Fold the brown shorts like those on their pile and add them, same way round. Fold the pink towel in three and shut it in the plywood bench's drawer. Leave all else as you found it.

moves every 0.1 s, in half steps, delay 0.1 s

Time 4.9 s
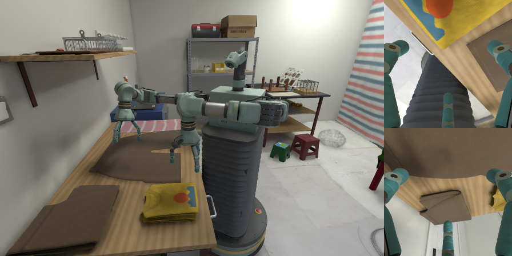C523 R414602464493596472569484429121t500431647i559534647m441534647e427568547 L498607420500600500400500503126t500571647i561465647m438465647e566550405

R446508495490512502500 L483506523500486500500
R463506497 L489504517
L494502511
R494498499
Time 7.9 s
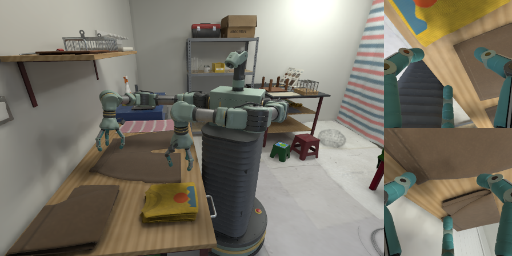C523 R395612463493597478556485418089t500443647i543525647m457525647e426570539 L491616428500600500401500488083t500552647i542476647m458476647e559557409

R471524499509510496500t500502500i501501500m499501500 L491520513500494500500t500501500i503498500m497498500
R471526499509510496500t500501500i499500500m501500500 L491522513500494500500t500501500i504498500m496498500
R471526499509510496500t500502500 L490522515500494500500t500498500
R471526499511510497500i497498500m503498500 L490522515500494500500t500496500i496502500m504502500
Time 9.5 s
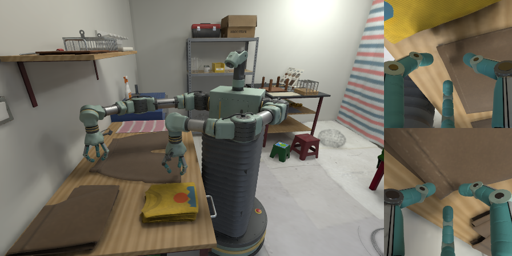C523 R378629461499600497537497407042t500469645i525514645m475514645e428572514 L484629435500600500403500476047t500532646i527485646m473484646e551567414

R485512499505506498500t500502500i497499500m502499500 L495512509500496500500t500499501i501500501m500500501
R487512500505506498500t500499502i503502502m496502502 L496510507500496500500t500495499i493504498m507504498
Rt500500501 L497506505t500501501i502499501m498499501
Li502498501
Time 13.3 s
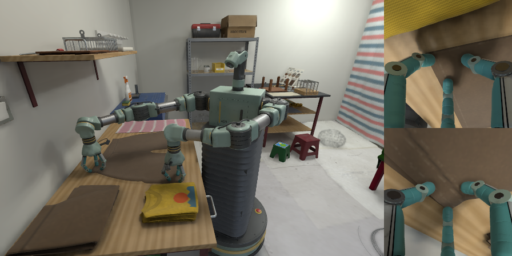C523 R374642461500600500534500406045t500469647i526515647m473515647e431578502 L482642437500600500404500473045t500531647i526484647m474485647e549576416

Rt500499500 Li501500500
Lm499500500
Ri501501500
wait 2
Rt500503500i496498499m505498499 L502504501t500497499i496502499m503502499
Rt500510497i487492495m513493495 Lt500490497i488507496m512507496
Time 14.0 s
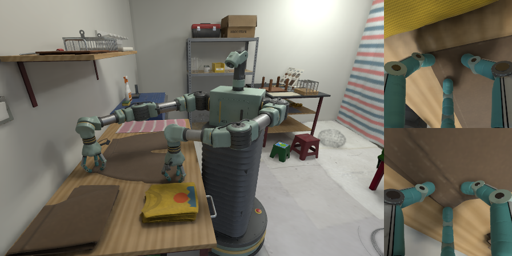C523 R374642461500600500534500406045t500469646i526515646m474515646e431578502 L482642437500600500404500473045t500531646i526485646m474485646e549576416

Rt500516494i479488491m521488491 Lt500484494i481511491m519511491
R507502504t500515494i482489491 L502502501t500484494i482511491m519511491
R507500504t500511496i488493495m511493495 Lt500487495i486508493m514508493
R509498505t500503501i499499501m501499501 L503498504t500496500i497502500m503502500
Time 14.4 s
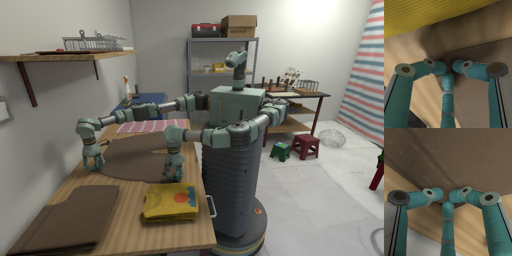C523 R374643461500600500534500406004t500486640i507503638m493504639e431579502 L481643437500600500404500473003t500513640i507496638m493497638e548576416

R508498506t500499503i503502504m498502504 L502500505t500501503i501499504m498498504
R508500506t500497503i504503504m496503504 L500504504t500503504i503498504m496497505
Rt500497503i504503504m496502504 Li503498504
R507502504i503502503m497502503 Lt500500502i502499503m499499503
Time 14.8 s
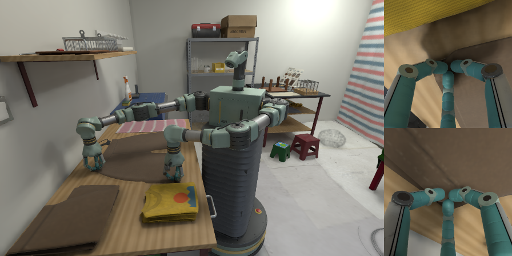C523 R374643461500600500534500406009t500486643i510505642m490506643e431579504 L481643437500600500404500473007t500513643i509495642m490495642e548576417

R507504504t500496503i503502503m497502503 Lt500501502i502499503m499499502
Ri503502502m497502502 Lt500502502i502499502m498498502
Rm496502502 Lt500504502i503498502m497498502
R507504504t500494502i506503502m494503502 L501504503t500506503i506497503m494497503
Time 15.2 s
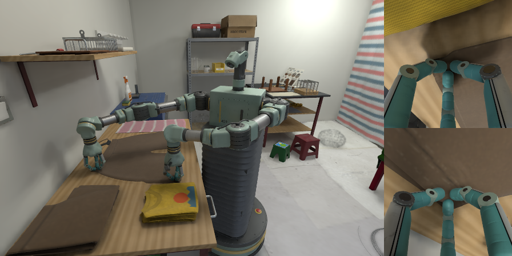C523 R374642461500600500534500406010t500486644i510506644m489506644e431579504 L481643437500600500404500473007t500512644i509494644m490494644e548576417

Rt500492503i508505503m492504503 Lt500509503i509495503m491495503
Rt500492503i509505503m492505503 Lt500510503i510494503m491494503
Rt500491503i509505503m492505503 Lt500511503i510494503m490494503
R504504505t500491503i509505503m492505503 Lt500511503i509494503m490494503
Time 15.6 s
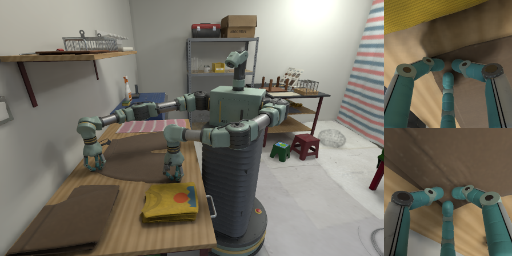C523 R375642461500600500534500406018t500483644i514508644m485508645e431579504 L481642438500600500404500473018t500517645i515492645m486492645e548576417

Rt500490503i509505503m491505503 L503504499t500511503i509495503m490494503
R503504504t500490503i509505503m491505503 Lt500510503i509495503
R503504504t500498502i500500501m500500501 L502504501t500501501i500500501m500500501
R504504505t500506499i491495497m509495497 Lt500492498i490506496m510506496
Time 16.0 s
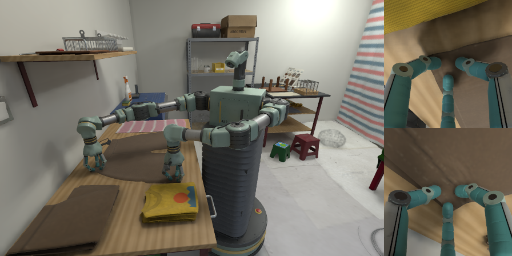C523 R375642461500600500534500406025t500479645i518510645m483510645e431579504 L481642438500600500404500473025t500521645i518490645m482490645e548576417

Rt500515494i481489490m518490490 L501504503t500484493i480511489m520511489
R506504505t500522489i474485482m526485482 Lt500478488i473515481m527515481
Rt500519489i478487484m522487484 L501500503t500482490i480512485m520511485
R509498505t500515492i481490487m519489487 L503498504t500487494i483509489m517508489
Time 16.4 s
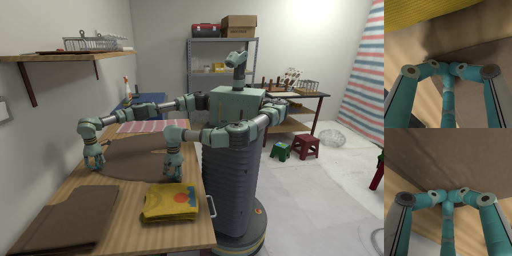C523 R374643462500600500534500406001t500490642i507503640m493504641e430579506 L480643438501600500404500473000t500508640i505498639m495498639e547577417

Ri482490487 L503500504t500488494i484508489m516508490
Rt500514492i483491488m517490488 L502502501i484508490m516508490
R507502504t500512494i485492490m516491490 L502506501t500490495i486506492m513506492
Rt500511495i487493492m513493492 Lt500494498i491504496m509504496
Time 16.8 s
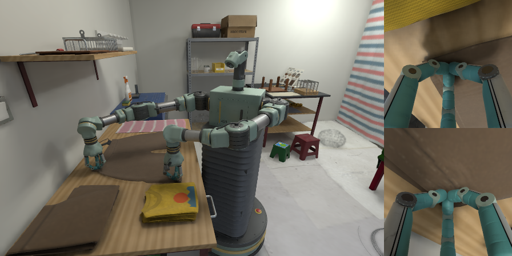C523 R375643462500600500534500406001t500490643i507503641m493504641e430579507 L480643438500600500404500473000t500508642i505498641m495498641e547577417

Rt500509496i489494493m512494493 Lt500497500i495502498m505502499
Rt500508497i490495495m510495495 Lt500500501i498501500m502501500
Rt500512493i485492490m515491490 L502504501t500497499i494503497m506503497
Rt500513493m516491490 Lm506503497
R505504503t500517490i480489485m521488485 L501504503500500500500t500492496i487507492m513507492
R507504504t500518489i479488483m522487483 Lt500487493i482510487m518510487
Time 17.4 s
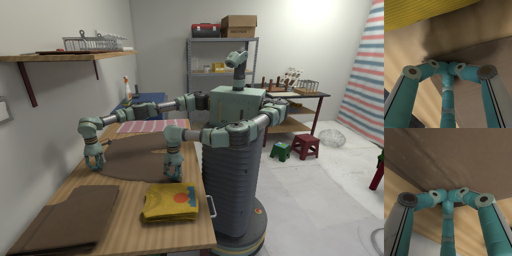C523 R375643462500600500534500406001t500490644i506503642m493504642e430579507 L480643438500600500404500473000t500507642i506497642m494497642e547577417

Ri478488483 L500504504t500485491i479512484m521512484
R507502504 Lt500484490i478512483m522512483
R509502505 L500504504
L500504504i478513482
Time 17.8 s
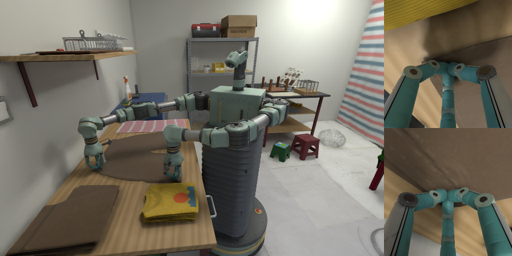C523 R375643462500600500534500406000t500490644i506503642m493504642e430579508 L480643438500600500404500473000t500506642i505497642m495497642e547577418

R506504505 Lm522512482
Rt500518489
hold
hold
R505502503
hold
hold
R505504503
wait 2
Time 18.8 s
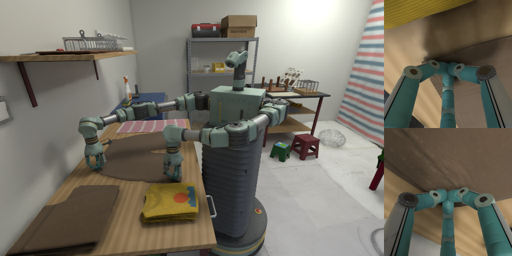C523 R375643462500600500534500406000t500490644i506503642m493504642e429579508 L480643439500600500404500473000t500506642i505497642m495497642e547577418

R505498507499500502500 L502496505499500502500
R504494509496500503500 L502490510
R504488513495500504500 L501482512498500504500
R505480516493500505500 L502474514497500505500
R505474516492500507500m522487482 L502466513496500507500
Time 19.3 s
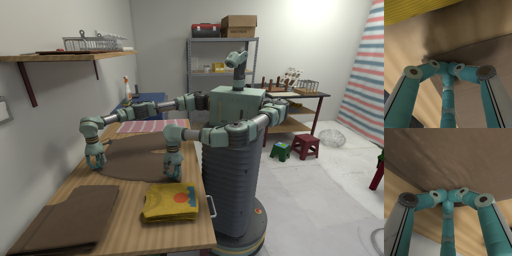C523 R375642463498600499534499406000t500490644i506503642m493504642e428579514 L479642440499600499404499473000t500507643i505497642m495498642e547576418

R507470517489500508500 L504462513496500507500
R507470517489500508500t500519488 L502462513496500507500t500505504i504497505m496497505
R505476512 L503472511t500503504i503498505m498498505
R503484508495500504500 Lt500501503i501499503m499499503
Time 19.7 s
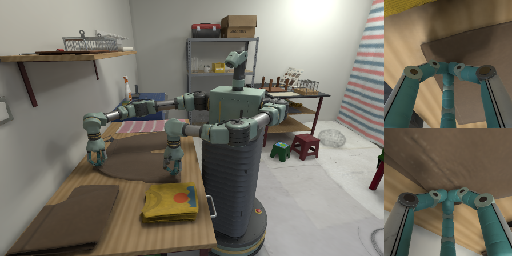C523 R376638466494600493534496406000t500490644i506503642m493504642e427578523 L479637442495600497404495473001t500509645i507496645m493497645e548572417

L503492504t500497501i497502501m504502501
Lt500495500i496502500
R504496502 Lt500495498i494503497m506503497
Lt500494497i493504496m507504496
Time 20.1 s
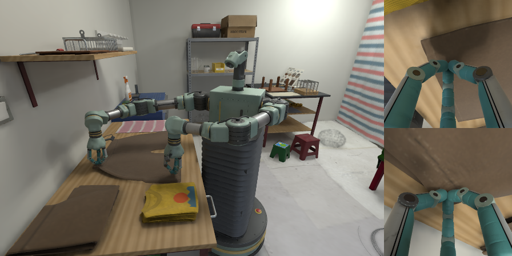C523 R375637466493599492534495406000t500490644i506503642m493504642e427578524 L479636442495600497404494473000t500508647i507496648m493496648e548572417

hold
Lt500495498
Lt500497499i496502498m504502498
L500498500t500502499i501499499m499499499
Lt500504499i503498499m497498499
L500498500i503498499m497498499
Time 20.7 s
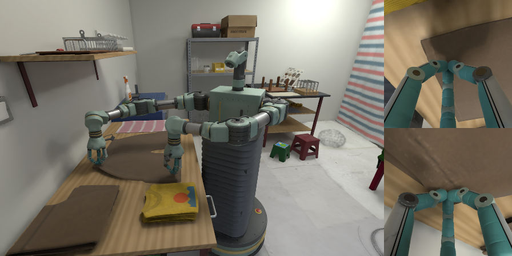C523 R376637466493599492534495406000t500490644i506503642m493504642e427578524 L479636442495600497404494473002t500510646i508496647m492496647e547572417

L500498500501500498500t500504500i504498500m496498500
Lt500505500i505497500m495497500
L500498500
L500496500t500504500i504497500m496497500
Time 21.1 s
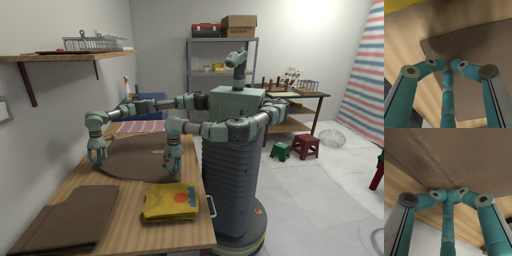C523 R375637466493599492534495406000t500490644i506503642m493504642e427578524 L479636442495600497404495473013t500515646i512493646m488493646e547572417

L498498499501500498500m497498500
Lt500504500i504498500m496498500
L498498499
Lt500505500i505497500m495497500
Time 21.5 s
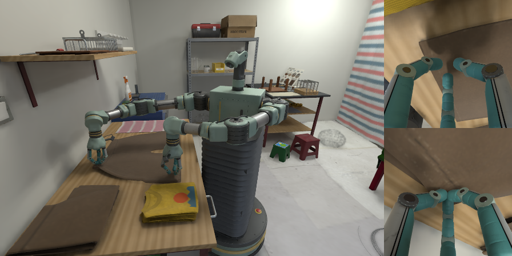C523 R376637466493599492534495406000t500490644i506503642m493504642e427578524 L478636442496600497404496473022t500519646i516490646m484491646e546572418

L500498500501500498500
L500498500t500506500i505497500m495497500
L498500499m496498500
Lt500506500i505497500m495497500
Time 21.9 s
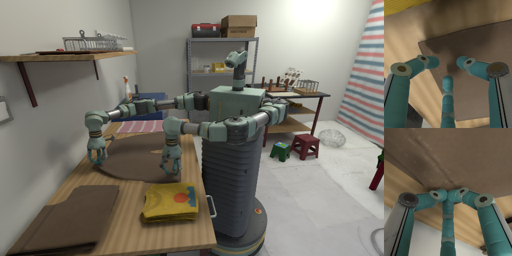C523 R376637466493599492534495406000t500490644i506503642m493504642e427578524 L478636442497600498404497473034t500525646i521487646m478487646e546572419

L500500500501500498500
L500500500t500505500i505497500m495497500
L501500498t500504500i504498500m496498500
L501500498501500498500t500505500i505497500m495497500
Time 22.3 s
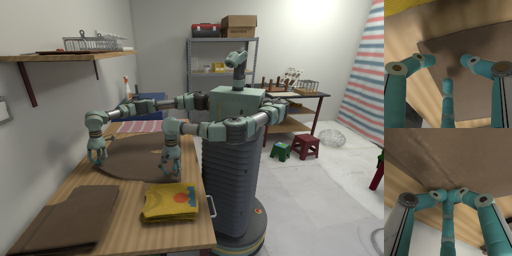C523 R376637466493599492534495406000t500490644i506503642m493504642e427578524 L477636441498600498404498473046t500531646i527484646m473484646e545572419

L500502500t500504500
Lt500505500i505497500m495497500
L502502501503500499500
L502500501t500505500i505498500m495497500
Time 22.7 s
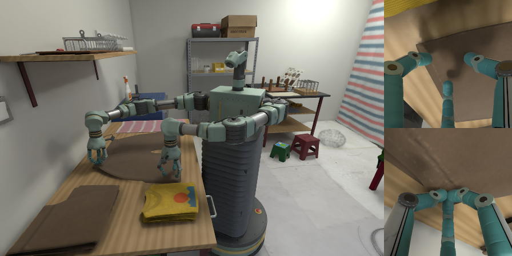C523 R375637466493599492534495406000t500490644i506503642m493504642e427578524 L477637441499600499404499473058t500537646i532481646m468481646e545572420

L502500501m497498500
L502500501501500498500t500504500i504498500m496498500
L502502501
Lt500504500i504498500m496498500
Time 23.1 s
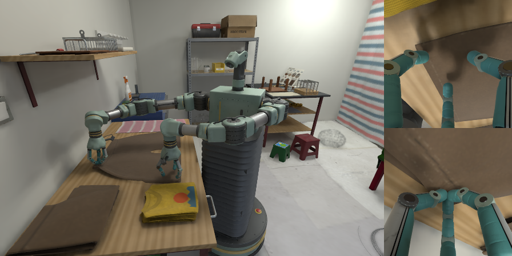C523 R376637466493599492534495406000t500490644i506503642m493504642e427578524 L477638441500600500404500473067t500542646i536479646m464479646e544573420

L502504501
L502504501t500504500i503498500m497498500
L504508502
L504510500t500503500i503498500m497498500
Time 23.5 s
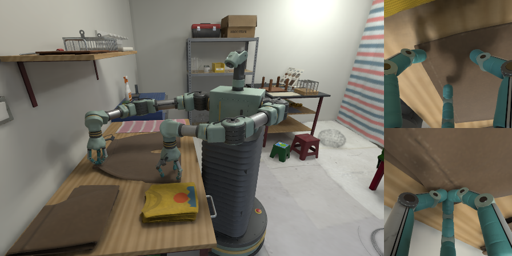C523 R376637466493599492534495406000t500490644i506503642m493504642e427578524 L477639441500600500404500473075t500546646i539478646m461477646e544573421

L504512500
L504512500
hold
hold
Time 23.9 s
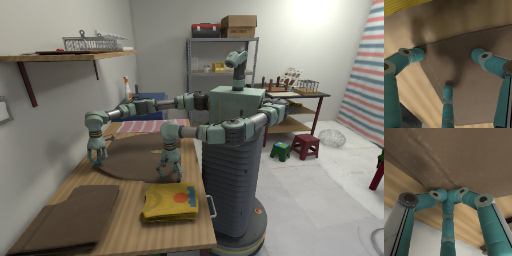C523 R376637466493599492534495406000t500490644i506503642m493504642e427578524 L477641441500600500404500473079t500547646i541476646m459476646e544575420

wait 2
L502498501
L502500501
L502504501
L504506502
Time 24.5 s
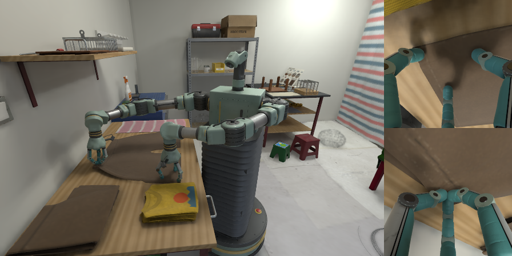C523 R376637466493599492534495406000t500490644i506503642m493504642e427578524 L477641441500600500404500473079t500547646i541476646m459476646e544575421

L504508502
L504508502
L502510501
L502508501
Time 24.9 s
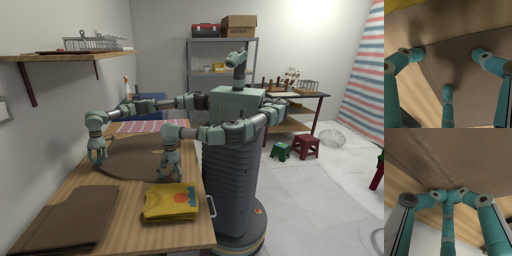C523 R376637466493599492534495406000t500490644i506503642m493504642e427578524 L477642441500600500404500473079t500548646i542476646m459476646e544576421

L502506501
Li500500501m499500501
L504504500
Lt500501500
Lt500501501
Lt500501501
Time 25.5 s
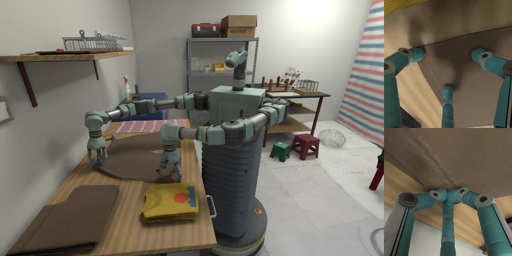C523 R376637466493599492534495406000t500490644i506503642m493504642e427578524 L477642441500600500404500473079t500548647i542476646m459476646e544576421

Li500499501m499500501
hold
Lt500501500
Lt500498499i498501500m502501500
L502504501t500492499i490505499m509505499
L501504503t500487498i484509497m516509497
Lt500486497i482510496m518510496
Lt500491499i489506498m512507498
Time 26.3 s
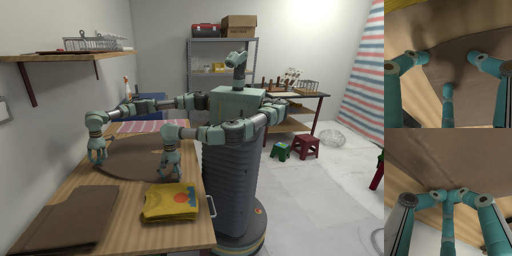C523 R376637466493599492534495406000t500490644i506503642m493504642e427578524 L476642441500600500404500473053t500537645i528484644m471483644e544576421

L504502502t500499500i499500500m502501500
Lt500505501i508495502m493496502
L504502502t500507502i511494503m490494503
Lt500507502i511494503m490494503
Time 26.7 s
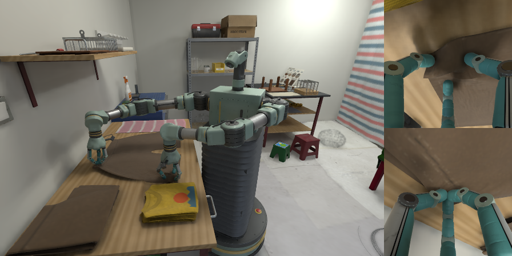C523 R376637466493599492534495406000t500490644i506503642m493504642e427578524 L476642441500600500404499473055t500538645i530483645m470483645e544576421

Li509495502m491495502
L503504504t500504501i508496502m492495502
Li507496501m493496501
Lt500499500i500500501m500500501
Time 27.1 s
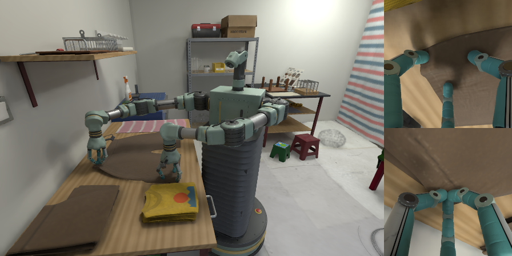C523 R376637466493599492534495406000t500490644i506503642m493504642e427578524 L476642442500600500404500473067t500542647i536479647m465479646e544576421

Lt500493499i491505499m508505499
L502506501t500486496i482510495m517510495
L501504503t500478493i472516489m527516489
Lt500477492i473515487m527516487
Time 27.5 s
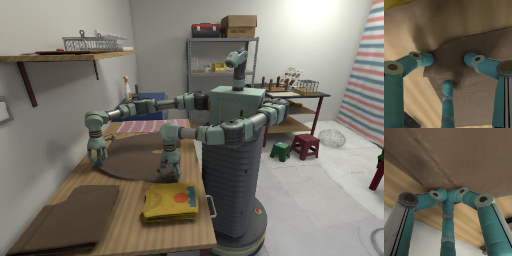C523 R376637466493599492534495406000t500490644i506503642m493504642e427578524 L476643442500600500404500473033t500529643i520489642m480488642e543576422

L503500504t500486497i486508495m514508495
L503500504t500496500i497501501m503502501
L501500503t500503503i505496505m495496505
L501502503t500511504i513492507m486491507
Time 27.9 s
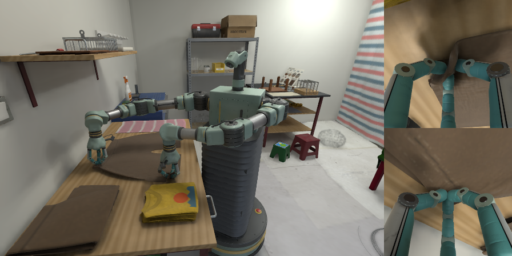C523 R376637466493599492534495406000t500490644i506503642m493504642e427578524 L476643442500600500404500473013t500519642i511494640m490495640e543576422

Lt500518505i518489507m481489507
Lt500538506i495502500m504503500
Lt500522504i479512490m521512490
L502508501t500505501i470517482m530517482
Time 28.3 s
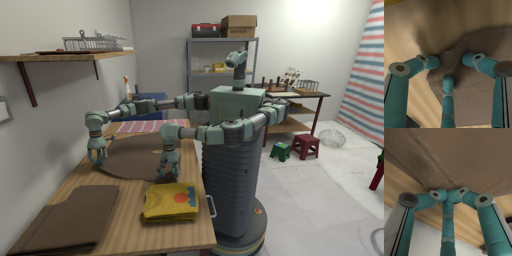C523 R376637466493599492534495406000t500490644i506503642m493504642e427578524 L476642442499600500404499473030t500542647i512493642m488494642e543576422

Lt500490497i476514484m524513485
L502506501t500485495i475511489m525511489
Lt500494498i481504496m519504496
L505502503t500501500i484501496m516501496
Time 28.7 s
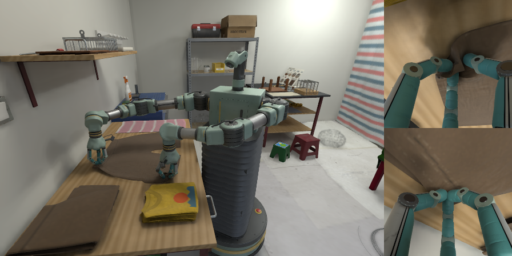C523 R375637466493599492534495406000t500490644i506503642m493504642e427578524 L475643442499600500404499473018t500532644i509505643m493505642e543576422

Lt500501501i493494498m506494499
L503504504t500497502i507486502m491485503
L503504504t500495502i515482502m483481503
Li517484502m481483503
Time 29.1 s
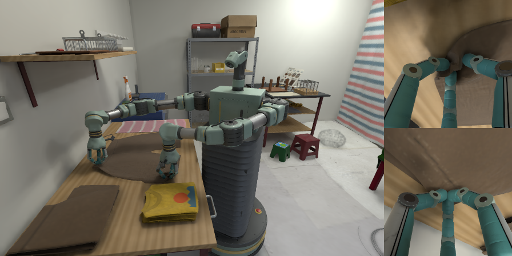C523 R376637466493599492534495406000t500490644i506503642m493504642e427578524 L475642442499600500404499473025t500531646i514494645m487494645e543576422

Lt500497501i515488501m483487502
Lt500498501i511491501m487491501
Lt500498501i508494501m489493501
L505504503t500498501i501500502m498499502
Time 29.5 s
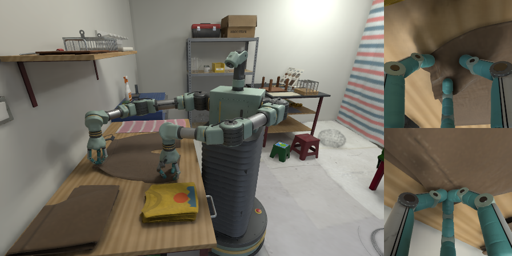C523 R376637466493599492534495406000t500490644i506503642m493504642e427578524 L475642442499600500404499473045t500527646i528483646m473484645e543576422

Li499502501m501501501
L504506505i498503501
L503506504t500501500i496503500m503502501
Lt500498499i498501499m501501500
L504504502t500488496i488507495m511507496
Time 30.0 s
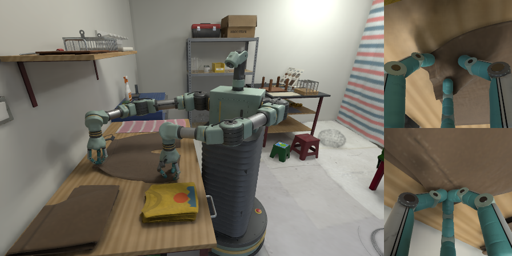C523 R376637466493599492534495406000t500490644i506503642m493504642e427578524 L475642443499600500404499473041t500526647i526485646m475485646e543576423

Lt500481492i479512490m521512490
L502502501t500477489i474515485m526515485
L501500503t500483492i480511489m520512488
L503500504t500490496i489506495m511506495
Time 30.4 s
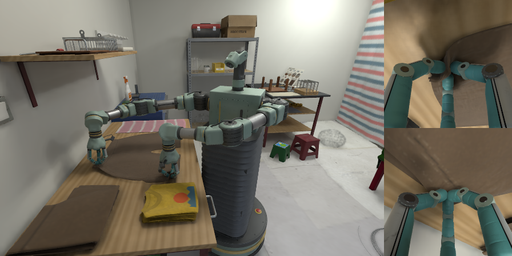C523 R375637466493599492534495406000t500490644i506503642m493504642e427578524 L475643443500600500404500473005t500510640i510495639m491494639e542576423

L503502504t500495499i494503499m505504499
L503504504t500497501i498501501m502502501
Lt500499501i500500502m499500502
Lt500500502i502499503m498499503
Lm498499502
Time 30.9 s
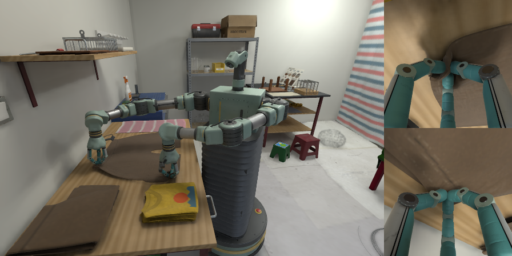C523 R376637466493599492534495406000t500490644i506503642m493504642e427578524 L475643443500600500404500473008t500509643i512493643m489493643e542576423

Lt500504502i503499502m497498502
L503504504t500509503i505498503m495497503
Lt500511503i506497503m493497503
Lt500511503i506496503m493496503
L502506501t500511503i506496503m493496503
